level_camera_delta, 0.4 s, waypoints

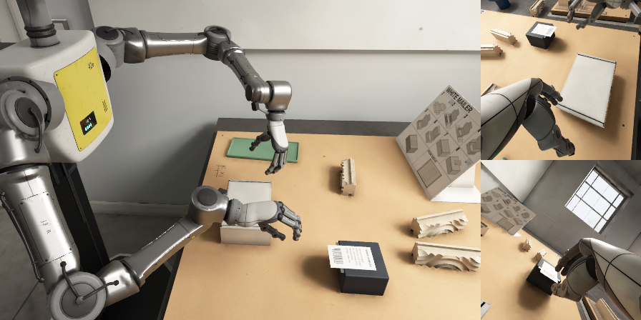R 112 662 630, 60 80 -5, 80 -60 -7, 24, tips 15 30 135, 25 71 136, 7 71 135, -11 71 131. L 57 657 964, -52 84 14, -58 -47 67, 86, tips 10 0 134, 25 -102 136, 7 -102 136, -12 -103 131. Base. Camera 805, -1 56 83, 100 2 0

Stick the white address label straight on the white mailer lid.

R560537480499501495499t500500500i501500500m500500500r500500500 L491498522528552487501t500500500i500500500m500500500r500500500 B500500500
